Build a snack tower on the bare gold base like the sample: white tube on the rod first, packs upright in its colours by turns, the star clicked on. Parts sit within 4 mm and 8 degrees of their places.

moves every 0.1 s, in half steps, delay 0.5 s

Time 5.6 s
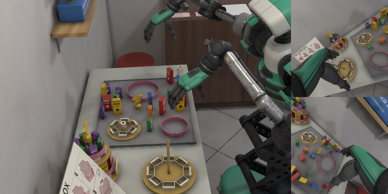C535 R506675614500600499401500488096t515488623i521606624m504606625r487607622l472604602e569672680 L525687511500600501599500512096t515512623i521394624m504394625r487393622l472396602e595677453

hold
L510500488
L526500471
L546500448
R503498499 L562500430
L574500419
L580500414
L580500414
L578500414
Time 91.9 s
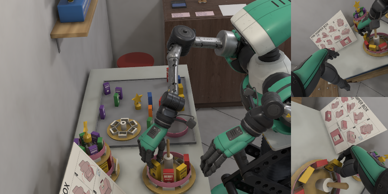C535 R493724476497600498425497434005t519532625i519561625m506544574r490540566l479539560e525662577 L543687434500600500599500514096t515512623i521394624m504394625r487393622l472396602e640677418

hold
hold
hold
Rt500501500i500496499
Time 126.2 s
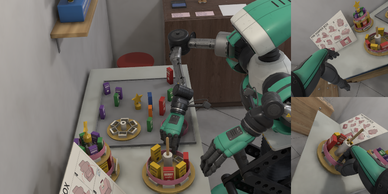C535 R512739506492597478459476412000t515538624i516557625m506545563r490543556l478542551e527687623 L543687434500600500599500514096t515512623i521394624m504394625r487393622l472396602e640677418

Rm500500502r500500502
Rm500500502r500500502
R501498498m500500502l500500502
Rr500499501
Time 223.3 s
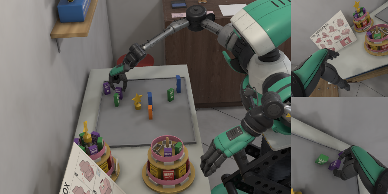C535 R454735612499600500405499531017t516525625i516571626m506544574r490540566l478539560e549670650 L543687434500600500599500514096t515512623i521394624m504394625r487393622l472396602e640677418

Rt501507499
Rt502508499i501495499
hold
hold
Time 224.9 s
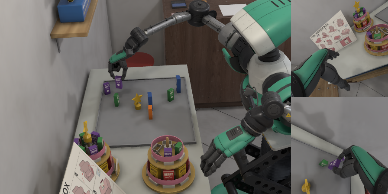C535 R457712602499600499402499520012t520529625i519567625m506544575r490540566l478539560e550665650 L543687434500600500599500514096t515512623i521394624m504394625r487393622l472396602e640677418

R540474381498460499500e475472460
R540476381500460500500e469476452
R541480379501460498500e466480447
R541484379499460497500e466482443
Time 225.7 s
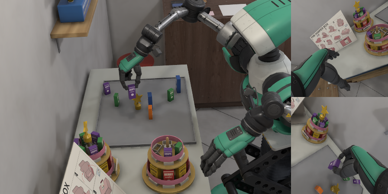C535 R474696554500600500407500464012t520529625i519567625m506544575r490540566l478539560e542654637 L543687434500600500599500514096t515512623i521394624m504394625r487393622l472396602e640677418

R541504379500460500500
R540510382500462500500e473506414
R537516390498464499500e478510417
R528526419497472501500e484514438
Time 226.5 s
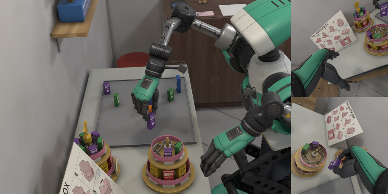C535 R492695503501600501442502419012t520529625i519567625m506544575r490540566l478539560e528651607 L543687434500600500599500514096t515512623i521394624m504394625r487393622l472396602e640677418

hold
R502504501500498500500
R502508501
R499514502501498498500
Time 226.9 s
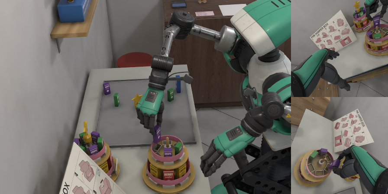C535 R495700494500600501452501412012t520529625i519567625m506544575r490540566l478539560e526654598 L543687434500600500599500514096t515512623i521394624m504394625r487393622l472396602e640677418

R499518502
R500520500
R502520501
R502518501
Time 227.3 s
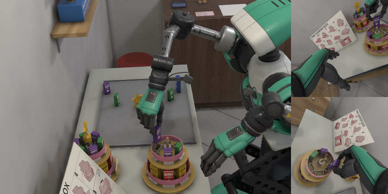C535 R495701494500600501452501412012t520529625i519567625m506544575r490540566l478539560e526654598 L543687434500600500599500514096t515512623i521394624m504394625r487393622l472396602e640677418

R500512500
R500508500
R500506500
R500506500
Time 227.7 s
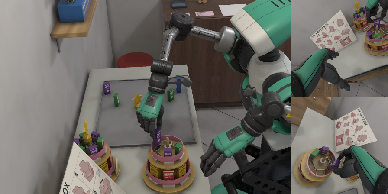C535 R495705494501600501453501412012t520529625i519567625m506544575r490540566l478539560e525656598 L543687434500600500599500514096t515512623i521394624m504394625r487393622l472396602e640677418

R499506502
hold
R500504500
hold
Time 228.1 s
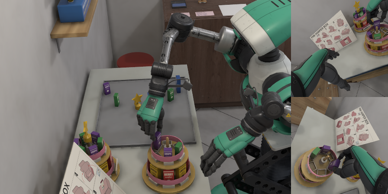C535 R495707494501600501453501412012t520529625i519567625m506544575r490540566l478539560e524657598 L543687434500600500599500514096t515512623i521394624m504394625r487393622l472396602e640677418

hold
hold
R500498500
R499492502
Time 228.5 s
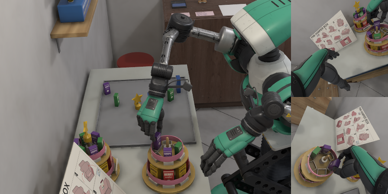C535 R495708494501600501453501412012t520529625i519567625m506544575r490540566l478539560e524658598 L543687434500600500599500514096t515512623i521394624m504394625r487393622l472396602e640677418

R499490502
R497492501
hold
R500502500
R502504501
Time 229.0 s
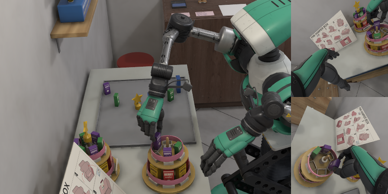C535 R495708494501600501453501412012t520529625i519567625m506544575r490540566l478539560e524658598 L543687434500600500599500514096t515512623i521394624m504394625r487393622l472396602e640677418

R502506501
R500506500
R500508500
hold
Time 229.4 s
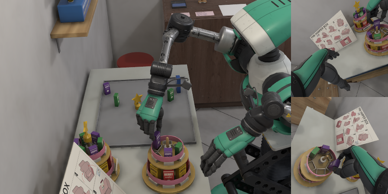C535 R495707494501600501453501412012t520529625i519567625m506544575r490540566l478539560e524658598 L543687434500600500599500514096t515512623i521394624m504394625r487393622l472396602e640677418

hold
hold
R500504500
R500510500
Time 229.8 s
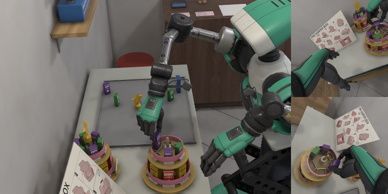C535 R495708494501600501453501412012t520529625i519567625m506544575r490540566l478539560e524658598 L543687434500600500599500514096t515512623i521394624m504394625r487393622l472396602e640677418

R500512500
R500510500e501496498
hold
R502500501
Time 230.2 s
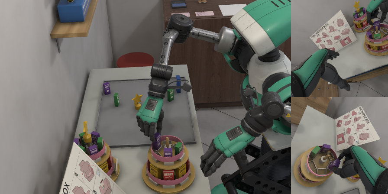C535 R495709494501600501453501412012t520529625i519567625m506544575r490540566l478539560e524658598 L543687434500600500599500514096t515512623i521394624m504394625r487393622l472396602e640677418

hold
hold
Rt498500500i500496499
Rt499500500i500499500
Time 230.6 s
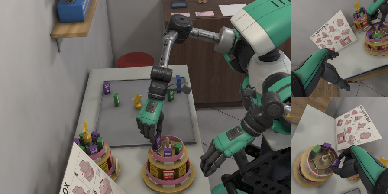C535 R494711494501600501453501412012t520529625i519567625m506544575r490540566l478539560e524659598 L543687434500600500599500514096t515512623i521394624m504394625r487393622l472396602e640677418

Rt501500500i500501500
Rt501500500i500502500
Rt501499500i500502500
Rt500498500i500502500
Rt500497500i500502500
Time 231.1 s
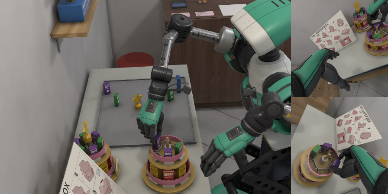C535 R495711494501600501453501412012t520528625i519567625m506544575r490540566l478539560e524658598 L543687434500600500599500514096t515512623i521394624m504394625r487393622l472396602e640677418

Rt498495499i499502500
Rt497496499i498501500
Rt496498499i497500500
hold
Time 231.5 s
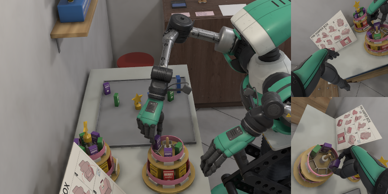C535 R495711494501600501453501412014t520527625i519569625m506544575r490540566l478539560e524658598 L543687434500600500599500514096t515512623i521394624m504394625r487393622l472396602e640677418

R500498500t498500500
hold
R501496498
R501490498
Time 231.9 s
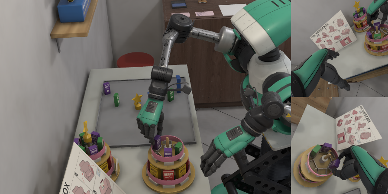C535 R495711494501600501453501412020t519523625i518571625m506544575r490540566l478539560e524658598 L543687434500600500599500514096t515512623i521394624m504394625r487393622l472396602e640677418

R500470500
R500450506501498503500
R505446529503490505500i499500500
R513456559502480507500
R518472594503470509500e515506591
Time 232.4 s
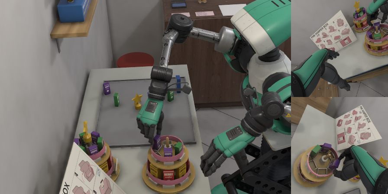C535 R495711494501600501453501412021t516522624i516571625m506544574r490540566l478539560e524658598 L543687434500600500599500514096t515512623i521394624m504394625r487393622l472396602e640677418

R524486617505462512500e526512611
R527500626505458512500e533528620
R527504626502458513500e543536616
R527512626502458513500e551544611
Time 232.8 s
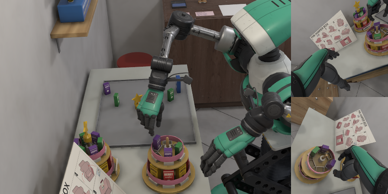C535 R495701497498600502457501410021t516522624i515571625m506544574r490540566l478539560e525656600 L543687434500600500599500514096t515512623i521394624m504394625r487393622l472396602e640677418

R527514626502458513500e563546606
R527518626500458513500e573546599
R527520626500458513500
R527524626498458512500
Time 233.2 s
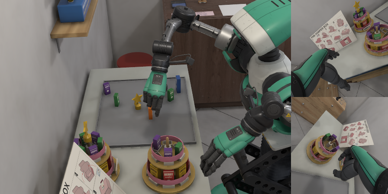C535 R500699521488599502482500402021t516522624i515572625m506544574r490540566l478539560e530659622 L543687434500600500599500514096t515512623i521394624m504394625r487393622l472396602e640677418

R527528626498458512500
R525532626496460511500
R526534624496460511500
R524538623495460509500
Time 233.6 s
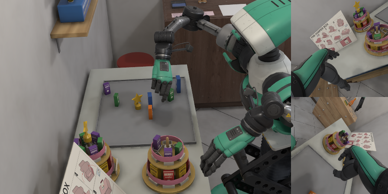C535 R504702547477597497512500401021t516522624i515572625m506544574r490540566l478539560e543668644 L543687434500600500599500514096t515512623i521394624m504394625r487393622l472396602e640677418

R522546621495460509500
R521558612493464508500
R519566598494468506500
R512564567496478505500e534510507
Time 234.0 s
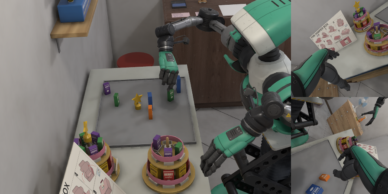C535 R509708573470594487540500408021t516522624i515572625m506544574r490540566l478539560e563677660 L543687434500600500599500514096t515512623i521394624m504394625r487393622l472396602e640677418

R507556536499488502500e513508504
R502534513e503506503
Re499500502
R500502500
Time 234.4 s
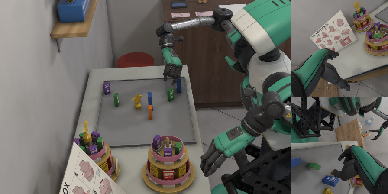C535 R513718596468591474563500422021t516522624i515572625m506544574r490540566l478539560e581681666 L543687434500600500599500514096t515512623i521394624m504394625r487393622l472396602e640677418

hold
hold
hold
R500506500t499505500i500495500
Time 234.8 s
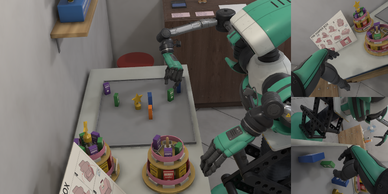C535 R514727603468590470569500427021t516522624i515572625m506544574r490540566l478539560e586682666 L543687434500600500599500514096t515512623i521394624m504394625r487393622l472396602e640678418

R501512498
R500518500t499505500i500494500
R500522500t500501500i500498500
R500524500t501506499i501493499m500500498r500500498l501500499
R502522501t501500500i500498500m500500499r500500499l501500500
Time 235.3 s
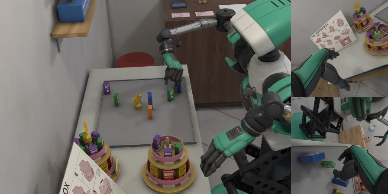C535 R514727603469590470569500427021t516522624i515571625m506544574r490540566l478539560e585682666 L543687434500600500599500514096t515512623i521394624m504394625r487393622l472396602e640677418

R500516500t500504499i500495499l500500499
R500512500t500499500i500502500m500500501r500500501l500500501
Ri500502500
hold
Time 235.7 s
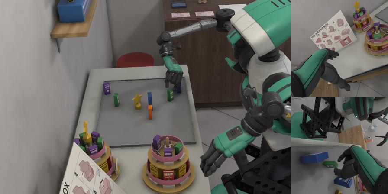C535 R514732603469590471569500427013t515527624i515566626m506544574r490540566l478539560e585682666 L543687434500600500599500514096t515512623i521394624m504394625r487393622l472396602e640677418

hold
Rt503502501i502498500
Ri502495499
Rt502503501
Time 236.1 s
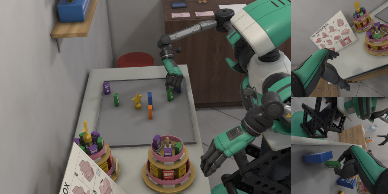C535 R514735603469590471569500427009t515530624i516563625m506543574r490540566l479539559e585682666 L543687434500600500599500514096t515512623i521394624m504394625r487393622l472396602e640677418

Rt501504500i501495499
Ri501495499
Rt501505499
Rt501507499i501495499
hold
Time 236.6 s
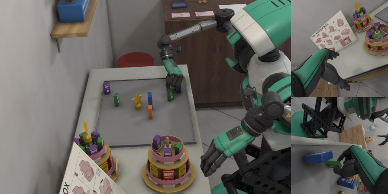C535 R514735603469590471569500427007t518530625i517561625m506544574r490540566l479539560e585682666 L543687434500600500599500514096t515512623i521394624m504394625r487393622l472396602e640677418

Rt502508498
Rt502506498
Rt501504499
hold
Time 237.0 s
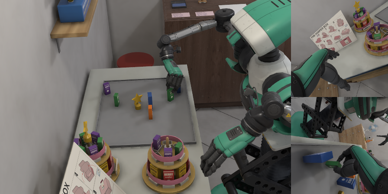C535 R514735603469590471568500427005t518532625i518559625m506544574r490540566l479539560e585682666 L543687434500600500599500514096t515512623i521394624m504394625r487393622l472396602e640677418

R500496500
R501474496
R500446487500502500500
R497420463499508502500
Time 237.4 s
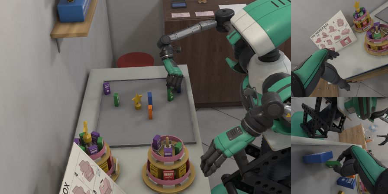C535 R514735603469590471568500427004t519533625i519560625m506544574r490540566l479539560e585682666 L543687434500600500599500514096t515512623i521394624m504394625r487393622l472396602e640677418

R494408433500514500500
R492412407500518500500
R490424392500522500500
R491438384500524500500
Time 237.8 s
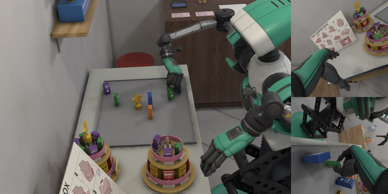C535 R514731603469590471568500427004t519532625i519560625m506544574r490540566l479539560e585682666 L543687434500600500599500514096t515512623i521394624m504394625r487393622l472396602e640677418

R490448379498526499500e421478477
R489456375497526501500e415470469
R490460373497526501500
R489468370499526502500
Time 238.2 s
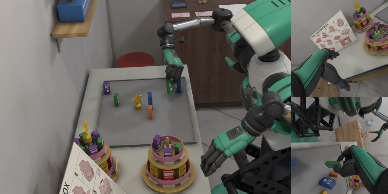C535 R513714588466590474560500420004t519532625i519560625m506544574r490540566l479539560e580681665 L543687434500600500599500514096t515512623i521394624m504394625r487393622l472396602e640677418

R488470368499528502500
R488474368497528501500e407448416
R489478369497528501500e420438403
R490484367497528501500e428438391
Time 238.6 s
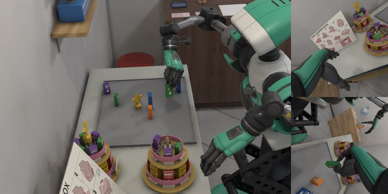C535 R511703563462591481545500411004t519532625i519560625m506544574r490540566l479539560e564677660 L543687434500600500599500514096t515512623i521394624m504394625r487393622l472396602e640677418

R488490366497528501500e438442379
R486498367499528502500
R487508376499526502500
R489522408499518502500
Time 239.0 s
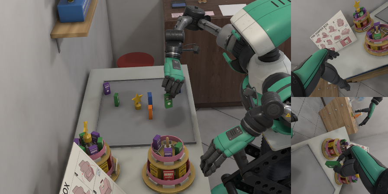C535 R509697536460591489526500404004t519532625i519560625m506544574r490540566l479539560e544668646 L543687434500600500599500514096t515512623i521394624m504394625r487393622l472396602e640677418

R493530443497512501500e487492441
R495522477
R497508495
R499502502499500502500
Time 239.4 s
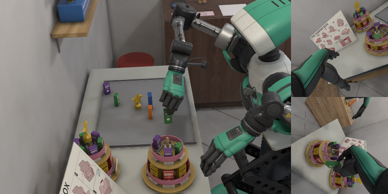C535 R507696508459591498507500400004t519532625i519560625m506544574r490540566l479539560e531656621 L543687434500600500599500514096t515512623i521394624m504394625r487393622l472396602e640677418

hold
hold
R498504499501498503500
R498508499503498503500
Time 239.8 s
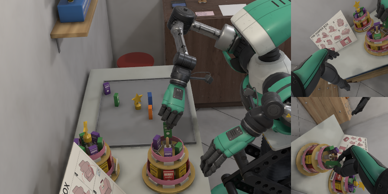C535 R506700498459591500499500400004t519532625i519560625m506544574r490540566l479539560e527653606 L543687434500600500599500514096t515512623i521394624m504394625r487393622l472396602e640677418

R498514499504498501500
R500516500
R500520500
R500520500
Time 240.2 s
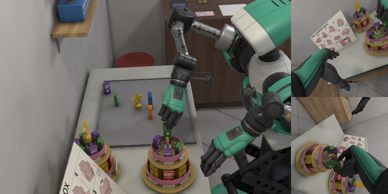C535 R506700498458591500499500400004t519532625i519560625m506544574r490540566l479539560e527653607 L543687434500600500599500514096t515512623i521394624m504394625r487393622l472396602e640677418

R500518500
R500512500
R500508500
R502506501
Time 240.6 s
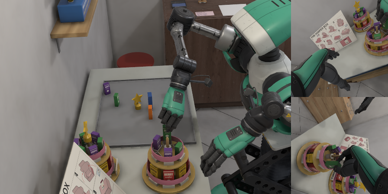C535 R506703498457590501501502400004t519532625i519560625m506544574r490540566l479539560e527654606 L543687434500600500599500514096t515512623i521394624m504394625r487393622l472396602e640677418

R502506501
R500506500
R500504500
R500502500
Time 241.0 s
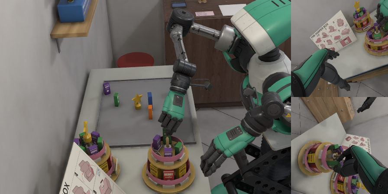C535 R506707498457590501500501400004t519532625i519560625m506544574r490540566l479539560e526656605 L543687434500600500599500514096t515512623i521394624m504394625r487393622l472396602e640677418

hold
hold
R500504500
R500510500
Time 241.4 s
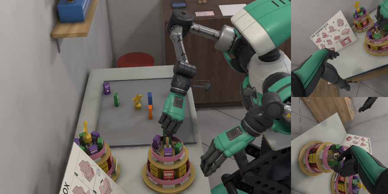C535 R506708498457590501500502400004t519532625i519560625m506544574r490540566l479539560e526656605 L543687434500600500599500514096t515512623i521394624m504394625r487393622l472396602e640677418

R500512500
R500510500
hold
hold
hold
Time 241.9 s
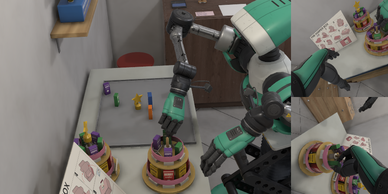C535 R506709498457590501500502400004t519532625i519560625m506544574r490540566l479539560e526656605 L543687434500600500599500514096t515512623i521394624m504394625r487393622l472396602e640677418

Rt500501499i500498499
R501498503t499500500i500499500
Rt500499500i500501500
Rt500499500i500502500
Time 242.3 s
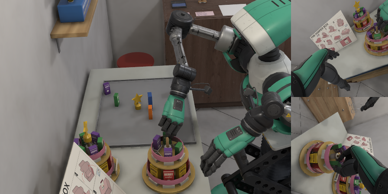C535 R506711498457590501500502400004t519532625i519559625m506544574r490540566l479539560e525657605 L543687434500600500599500514096t515512623i521394624m504394625r487393622l472396602e640677418

Rt500498500i500503500
Rt500497500i500503500
Rt499496500i499503500
Rt498498499i498502500
Ri497501500
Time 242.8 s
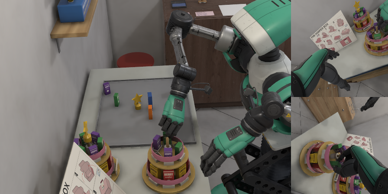C535 R506711498457590501500502400006t518531625i519560625m506544574r490540566l479539560e525657605 L543687434500600500599500514096t515512623i521394624m504394625r487393622l472396602e640677418

Rt498501499i498501500
R499498502
R499496502t499501500i499501500
R499482502
